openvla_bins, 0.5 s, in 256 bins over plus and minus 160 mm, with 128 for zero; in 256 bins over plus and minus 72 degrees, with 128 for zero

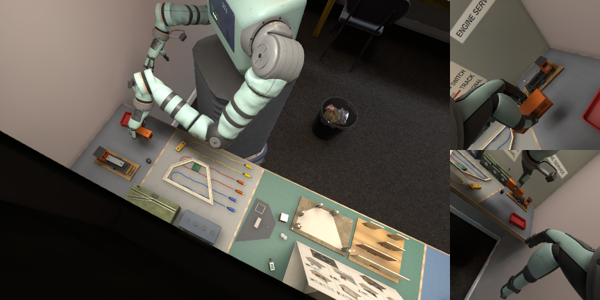R -277 -353 1018, -6 40 92, -65 68 -34, 81, tips 13 -10 103, 18 89 104, 3 90 105. L -315 -71 904, -7 39 92, 43 -82 38, 23, tips 13 -21 104, 17 -57 105, 3 -57 105. Base. Camera 932, 6 -40 -92

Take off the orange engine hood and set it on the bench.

128 128 128 128 128 128 255 128 128 128 128 128 128 128 128 128 146 128 186 128 128 128 25 128 128 128 128 128 128 128 128 128 128 128 128
